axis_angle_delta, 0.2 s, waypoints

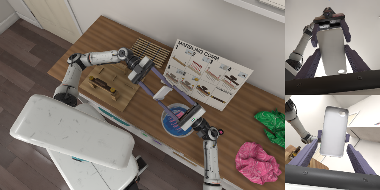R 422 -8 301, -16 94 30, 87 0 49, 85. L 407 12 328, 0 -100 0, 87 0 50, 69. Base. Camera 145 -154 993, 26 29 -92, 75 -66 0

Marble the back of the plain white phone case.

right position: 0.0 0.0 0.0; rotation: -0.48 -0.73 -0.49 0.1; gripper: 8.2
left gripper: 6.6
base: 0.0 0.0 0.0
